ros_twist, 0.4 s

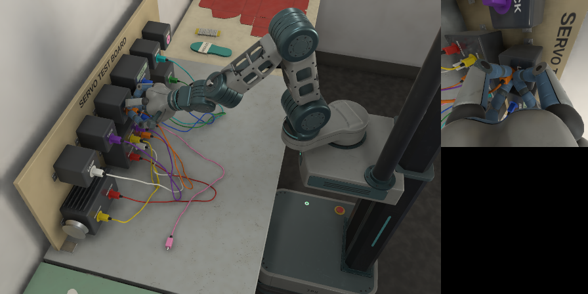R 691 176 1055, 89 -10 -45, 23 -75 62, 9, tips 0 -20 154, 8 0 150, 0 8 149, -18 0 153. Base. Camera 223 992 1932, 15 -63 -76, -97 -24 1

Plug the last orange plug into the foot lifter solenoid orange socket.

twist: {linear: {x: -0.018, y: 0.004, z: -0.003}, angular: {x: 0.00, y: -0.05, z: -0.02}}
gripper: {position: 0.014}
thumb: {thumb_x: -0.003, thumb_y: -0.085, thumb_z: 0.051}
index: {index_x: 0.088, index_y: 0.000, index_z: 0.073}
middle: {middle_x: 0.000, middle_y: 0.085, middle_z: 0.073}
ring: {ring_x: -0.114, ring_y: 0.005, ring_z: 0.091}
cmd_vel: {linear: {x: 0.001, y: 0.000}, angular: {z: -0.003}}
